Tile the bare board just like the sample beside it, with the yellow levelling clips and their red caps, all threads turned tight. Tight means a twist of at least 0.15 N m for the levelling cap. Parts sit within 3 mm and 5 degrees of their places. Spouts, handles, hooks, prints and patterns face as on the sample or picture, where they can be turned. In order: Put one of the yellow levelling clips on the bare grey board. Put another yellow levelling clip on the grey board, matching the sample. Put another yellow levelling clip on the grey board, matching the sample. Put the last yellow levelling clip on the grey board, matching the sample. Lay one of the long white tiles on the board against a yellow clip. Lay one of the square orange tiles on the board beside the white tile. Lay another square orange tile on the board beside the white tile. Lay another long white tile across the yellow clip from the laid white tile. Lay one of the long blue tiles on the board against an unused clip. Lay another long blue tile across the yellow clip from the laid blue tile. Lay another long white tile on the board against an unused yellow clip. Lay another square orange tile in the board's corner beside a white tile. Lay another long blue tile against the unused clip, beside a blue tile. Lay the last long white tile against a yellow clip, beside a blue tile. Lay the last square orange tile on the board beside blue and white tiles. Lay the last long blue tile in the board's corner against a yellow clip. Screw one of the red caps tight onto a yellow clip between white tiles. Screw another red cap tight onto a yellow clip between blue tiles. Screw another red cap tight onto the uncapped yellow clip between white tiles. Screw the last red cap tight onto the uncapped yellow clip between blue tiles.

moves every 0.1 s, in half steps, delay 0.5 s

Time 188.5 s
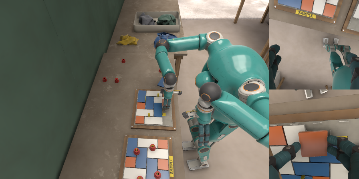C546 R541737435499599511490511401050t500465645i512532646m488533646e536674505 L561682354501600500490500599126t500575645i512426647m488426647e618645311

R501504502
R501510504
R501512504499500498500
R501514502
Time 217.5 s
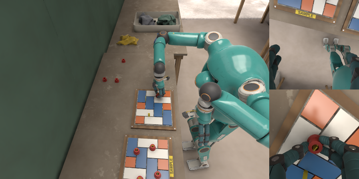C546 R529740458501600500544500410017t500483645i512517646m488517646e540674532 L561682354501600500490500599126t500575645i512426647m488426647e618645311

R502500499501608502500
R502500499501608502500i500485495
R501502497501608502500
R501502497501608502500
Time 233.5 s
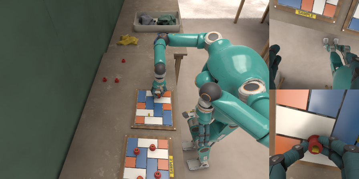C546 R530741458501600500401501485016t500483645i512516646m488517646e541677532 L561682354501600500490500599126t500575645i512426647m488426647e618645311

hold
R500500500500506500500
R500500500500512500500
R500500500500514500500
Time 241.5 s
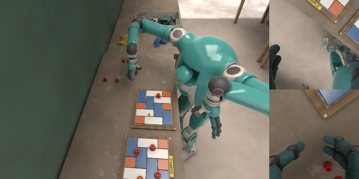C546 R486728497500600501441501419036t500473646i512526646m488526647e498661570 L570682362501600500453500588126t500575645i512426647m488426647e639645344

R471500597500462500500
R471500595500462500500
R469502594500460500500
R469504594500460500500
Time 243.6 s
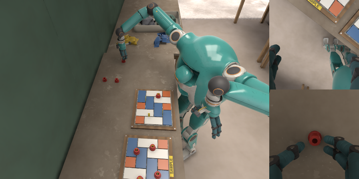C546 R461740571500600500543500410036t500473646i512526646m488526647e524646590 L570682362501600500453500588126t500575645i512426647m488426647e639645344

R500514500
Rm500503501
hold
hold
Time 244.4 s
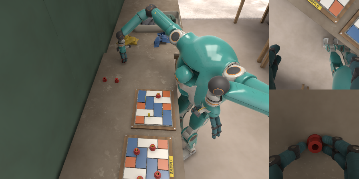C546 R460747571500600499543499410031t500475645i512523647m488524647e522649590 L570682362501600500453500588126t500575645i512426647m488426647e639645344

Rt500505500i500495500m500495500
Rt500505500i500495500m500495500
Rt500499500i500495500m500499500
Rt500503499i500498499m500497499
Rt500510496i500494497m500493497
Rt500514495i500493497m500491497
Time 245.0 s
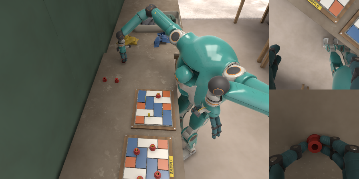C546 R460747571500600499543499410022t500480645i512519647m488519647e522649590 L570682362501600500453500588126t500575645i512426647m488426647e639645344

Ri500492497m500491497
Rt500511496
hold
hold
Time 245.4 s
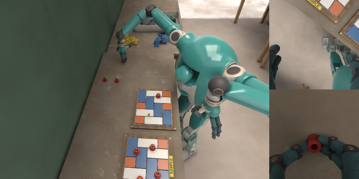C546 R460747571500600499543499410019t500480646i512516647m488518647e522649590 L570682362501600500453500588126t500575645i512426647m488426647e639645344

R500484498500498500500
R502464494500492502500
R507448478500484502500
R516442461500476502500
R526448435500468502500
R535460416500464504500
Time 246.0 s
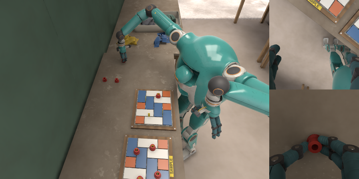C546 R460747571500600499543499410017t500482645i512515646m488517647e522649590 L570682362501600500453500588126t500575645i512426647m488426647e639645344

R537476406500464504500
R539484402498464502500
R539492400498462502500
R538496398498462504500
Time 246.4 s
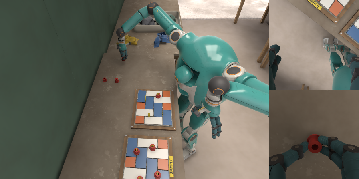C546 R462737566499600499553500415017t500482645i512515646m488517647e526644590 L570682362501600500453500588126t500575645i512426647m488426647e639645344

R538500398498464504500
R539500400498464502500
R539500400498464502500e451534477
R539500400498462502500e446530469
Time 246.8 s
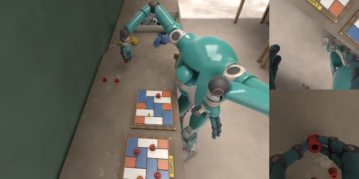C546 R470730547496600498574502433017t500482645i512515646m488517647e527642590 L570682361501600500453500588126t500575645i512426647m488426647e639645344

R540500398496462502500e442534461
R539502400496464502500e438544453
R539502400496464502500e435548440
R539504400496462502500e436546432
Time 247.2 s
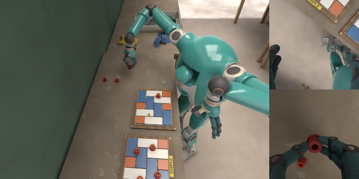C546 R479730525494600496590503456017t500482645i512515646m488517647e520648588 L570682362501600500453500588126t500575645i512426647m488426647e639645344

R537496400496462502500e440540423
R539496400496464502500e445536413
R539502400496464502500e449536405
R537502402496464502500e455532401
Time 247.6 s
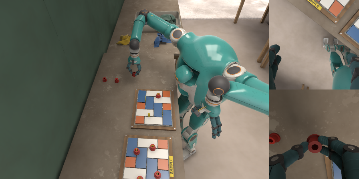C546 R488729503493599492598505482017t500482645i512515646m488517647e507656579 L570681361500600500453500588126t500575645i512426647m488426647e640644344

R535500408496466502500e465526406
R533500418496470500500
R526498433498476500500
R521502449498482500500
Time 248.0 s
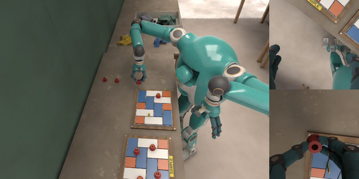C546 R497729481495599488599506510017t500482645i512515646m488517647e494665562 L570682362501600500453500588126t500575645i512426647m488426647e639645344

R512500473
hold
hold
R500500500
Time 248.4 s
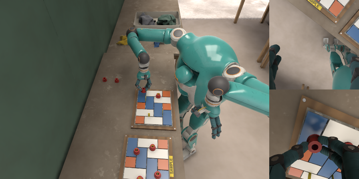C546 R504729461498599484593508535017t500482645i512515646m488517647e486671542 L570682361501600500453500588126t500575645i512426647m488426647e639645344

hold
R498504500500498498500
R498508502
R498510502
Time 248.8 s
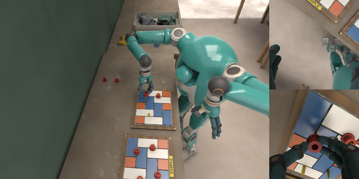C546 R507729454499599484590508542017t500482645i512515646m488517647e484672535 L570682361501600500453500588126t500575645i512426647m488426647e639645344

R500508500
R500504496
R500502494
R500504494504500498500
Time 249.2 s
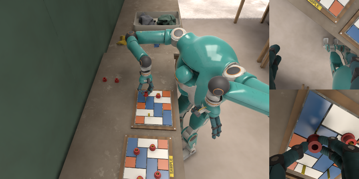C546 R507730454499599483590508543017t500482645i512515646m488517647e484673535 L570682361501600500453500588126t500575645i512426647m488426647e639645344

R500506496510500499500
R500510496518500499500
R500512498522500499500t500512495m500489496
R500516500516500499500t500514494i500491497m500488495
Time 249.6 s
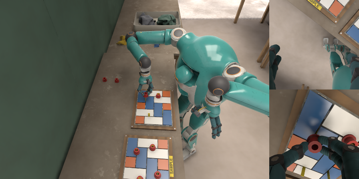C546 R507731454500599483590507543017t500482645i512515646m488517647e485674535 L570682362501600500453500588126t500575645i512426647m488426647e639645344

R500520502t500516494i500490497m500487496
R500498504498500500500i500491498m500488496
R500496504498500500500i500490497
Ri500489496
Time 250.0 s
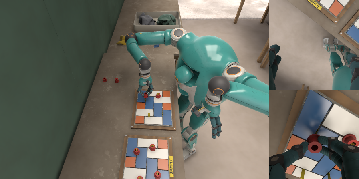C546 R507732453501600490590504543017t500482645i512515646m488517646e484674530 L570682362501600500453500588126t500575645i512426647m488426647e639645344

hold
hold
R500500500
R500498500502500500500
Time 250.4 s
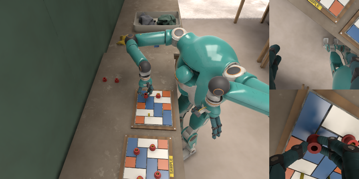C546 R507732453501600496590501543016t500482645i512514646m488517646e484673526 L570682361501600500453500588126t500575645i512426647m488426647e639645344

R500492500
R500488504494500500500
R499490510480502501500
R501494514476502501500
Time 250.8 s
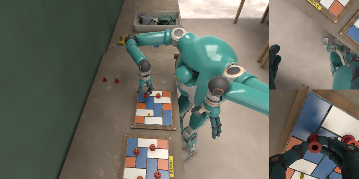C546 R507732453501600496590501543016t500483645i512515646m488517646e484673526 L570682362501600500453500588126t500575645i512426647m488426647e639645344

hold
hold
hold
hold
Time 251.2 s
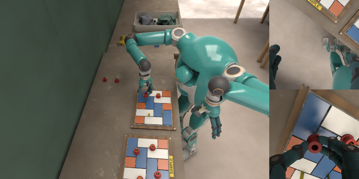C546 R507731453501600495590501543016t500483645i512515646m488517646e484672527 L570682361501600500453500588126t500575645i512426647m488426647e639645344

R500502500498500498500
R498506500t500515494i500487495m500487495
R498510500498498496500
R500510500
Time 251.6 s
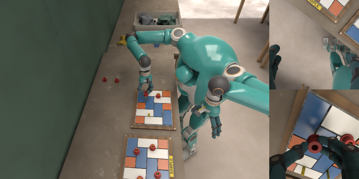C546 R507730454500599484590506542016t500483645i512515646m488517646e484673535 L570682362501600500453500588126t500575645i512426647m488426647e639645344

R500508500
R500504496
R498502492
R498504494506500500500
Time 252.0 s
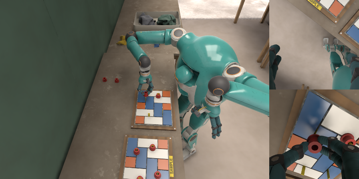C546 R507730454501599484591506542016t500483645i512515646m488517646e485673535 L570682362501600500453500588126t500575645i512426647m488426647e639645344

R500506496512500499500
R500508496518500499500
R500510498520500499500
R500510498514500499500
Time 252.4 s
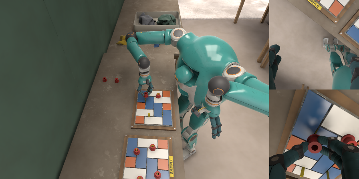C546 R507732454503599483590505543016t500483645i512515646m488517646e485675536 L570682362501600500453500588126t500575645i512426647m488426647e639645344

R500510500
R500512502
R500514500
R500512500502500500500
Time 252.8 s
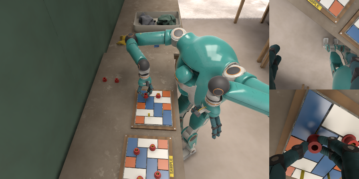C546 R507733453504600491590501543016t500483645i512515646m488517646e484675530 L570682362501600500453500588126t500575645i512426647m488426647e639645344

R500512500
R500512500
R500508500
hold
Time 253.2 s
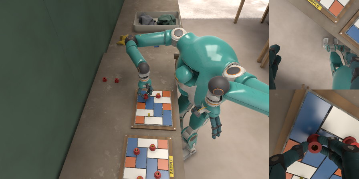C546 R507736453504600498590497543016t500483645i512515646m488517646e484676527 L570682362501600500453500588126t500575645i512426647m488426647e639645344

hold
R500502500502520500500t500516494i500486494m500486495
R500502502502544500500t500517493i500485493m500485494
R500502502502570498500
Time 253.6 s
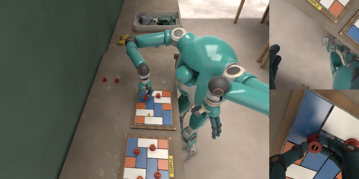C546 R507738453504600498590497543016t500483645i512515646m488517646e484677526 L570682361501600500453500588126t500575645i512426647m488426647e639645344

R502502502504594498500
R502502500504604498500
R502502500504606500500e500502500
R502500500504606500500
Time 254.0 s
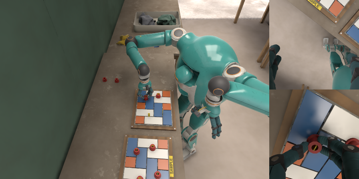C546 R507739453504600499593497538016t500483645i512514646m488517646e484677526 L570682362501600500453500588126t500575645i512426647m488426647e639645344

R502500500504606498500
R502502500504606498500
R502502500504606500500
R502502500504606500500
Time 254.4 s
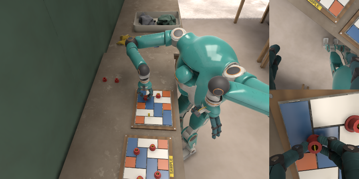C546 R507739453504600498597496476016t500483645i512514646m488517646e484679526 L570682362501600500453500588126t500575645i512426647m488426647e639645344

R502502500504606498500
R500502498502606498500e500504500
R500502498504606500500
R500500500504606500500
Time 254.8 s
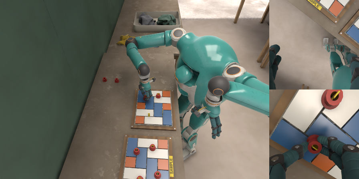C546 R507739453504600499551497414016t500483645i512514646m488517646e484680526 L570682362501600500453500588126t500575645i512426647m488426647e639645344

R500502500504606500500
R500502498502606498500
R500502498502608498500
R500502500504608500500
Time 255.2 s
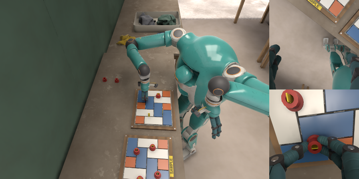C546 R508739453504600499474500403016t500483645i512514646m488517646e485682526 L570682362501600500453500588126t500575645i512426647m488426647e639645344

R500502500504606500500
R500502500504606500500e502506500
R500502500504606498500
R500502500504606498500
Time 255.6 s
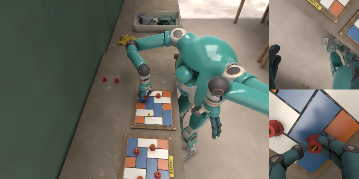C546 R508739453504600499413503450016t500482645i512514646m488517646e485684526 L570682361501600500453500588126t500575645i512426647m488426647e639645344

R500502500504598500500
R500502500502562500500
hold
R500502500500504500500
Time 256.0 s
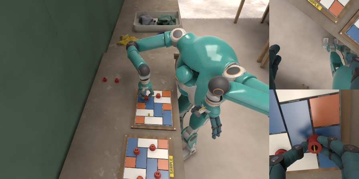C546 R508739453504600499404504528016t500482645i512514646m488517646e485686526 L570682361501600500453500588126t500575645i512426647m488426647e639645344

hold
hold
R500500500500494500500t500513495i500489495m500489496
R500500500500488500500t500505499i500496499m500496499
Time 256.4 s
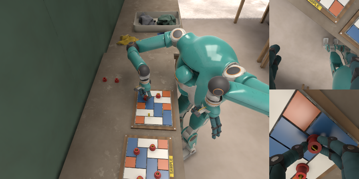C546 R507739452504600499441504581016t500482645i512514646m488517646e486688525 L570682361501600500453500588126t500575645i512426647m488426647e639645344

R500502500500474500500t500499500i500501500m500501500
R502502500498456500500t500498500i500502500m500502500
R502502500496428500500t500497500i500503500m500503500
R502500502496404502500m500503500
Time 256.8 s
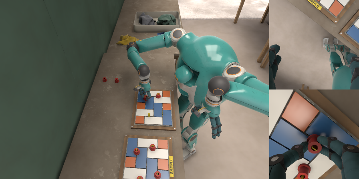C546 R507739452504600499443504582016t500482645i512514646m488517646e486688525 L570682362501600500453500588126t500575645i512426647m488426647e639645344

R500500502496392502500m500501500
R500500500496390500500e496482500
R500500500496390500500
R500498500496390500500
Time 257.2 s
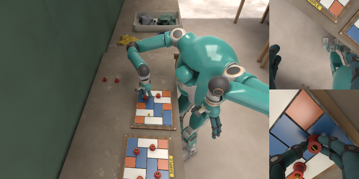C546 R507739452504600499428504569020t500480646i512516646m488518646e486688525 L570682362501600500453500588126t500575645i512426647m488426647e639645344

R500500502496390500500i500502500m500501500
R500500502496390500500i500502500
R500500502496390500500t500499500i500503500
R500500500496390500500
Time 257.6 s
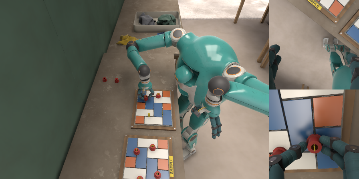C546 R508739453504600499400504500024t500478646i512518646m488520646e485685526 L570682362501600500453500588126t500575645i512426647m488426647e639645344

R500500500496390500500e498486502
R498500502496390500500
R498500500496390502500
R500502500496390500500
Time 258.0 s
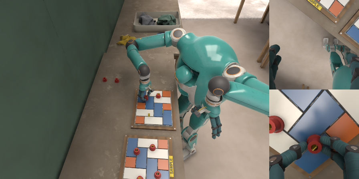C546 R508739453504600499432502427025t500478646i512520646m488521646e485683526 L570682362501600500453500588126t500575645i512426647m488426647e639645344

R500500500496390500500
R498500500496390500500
R498500500496390500500
R498500500496390500500e498486500
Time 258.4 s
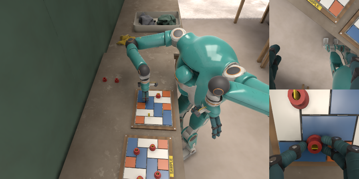C546 R508739453504600499507498400027t500477646i512521646m488521646e485681526 L570682362501600500453500588126t500575645i512426647m488426647e639645344

R498500500496390502500
R500500498496390502500
R500500500496390500500
R500500500496390500500
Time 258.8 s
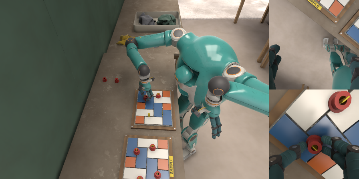C546 R507739453504600499578496438027t500477646i512522646m488521646e484680526 L570682362501600500453500588126t500575645i512426647m488426647e639645344

R500500498496390500500
R500500498496390500500
R500500498496390500500
R500500498496396500500
